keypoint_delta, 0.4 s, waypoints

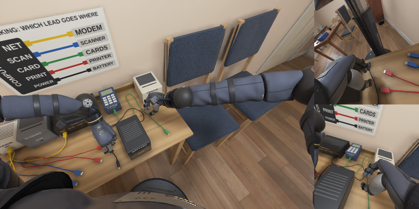R -38 523 338, -38 91 -17, -41 0 91, 20, tips 15 29 124, 24 64 125, 7 65 126, -10 40 66, -21 39 60. L -235 604 198, -11 99 -10, -68 0 74, 25, tips 15 -26 125, 23 -66 125, 7 -67 125, -10 -40 66, -21 -39 60. Base. Head 9 54. Camera 685, 0 81 58, 100 0 0

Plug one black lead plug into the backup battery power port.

R500500500502500496498500504t500500500i499500501m501500500r500500500l500500500 L504505488498500477530500509t500501500i500500500m500500500r500500500l501500499 B500500500 E500500
